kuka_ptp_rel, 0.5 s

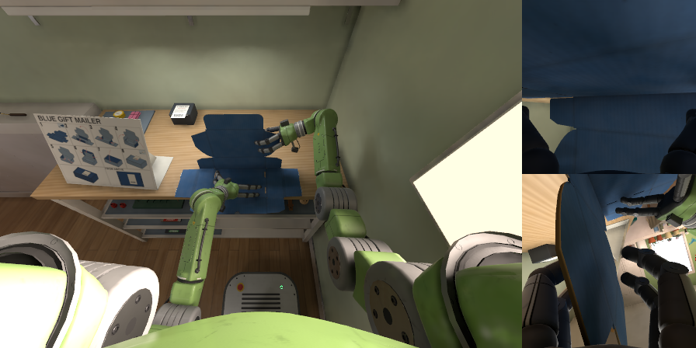R joints 3 27 31 49 114 -127 -104, 607 3 1027, -4 92 -40, -96 7 28, 31, tips 18 -24 147, 18 23 147, -18 23 146, -18 -23 147. L joints -5 -37 44 99 33 -68 -90, 516 101 874, 71 -28 -64, 37 93 0, 126, tips 19 101 127, 18 -103 128, -18 -102 128, -18 102 129. Torso joints 697. Base. Head 0 55. Camera 100 -1 1533, 57 0 -82, 0 -100 0

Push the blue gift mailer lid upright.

R: PTP_REL {A1 -0.87, A2 -22.44, A3 8.62, A4 25.90, A5 -7.09, A6 2.08, A7 -8.56}
R: GRIP(27.1)
R: SET_thumb({thumb_x 0.0, thumb_y 0.7, thumb_z -1.1})
L: SET_thumb({thumb_x -1.1, thumb_y 0.1, thumb_z -0.3})
L: SET_index({index_x 0.0, index_y 1.0, index_z 0.8})
